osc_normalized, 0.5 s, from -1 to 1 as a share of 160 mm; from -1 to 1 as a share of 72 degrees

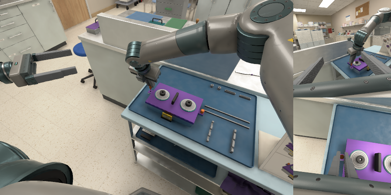R 627 175 109, 43 -8 -90, -18 -98 0, 13. L 448 437 306, 72 -69 -7, -69 -72 4, 128. Base. Camera 128 29 600, 62 21 -76, 32 -95 0

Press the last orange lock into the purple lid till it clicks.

[0.003, -0.001, -0.149, 0.000, 0.000, 0.000, 0.99, 0.000, 0.000, 0.000, 0.000, 0.000, 0.000, -1.00, 0.000, 0.000, 0.000]
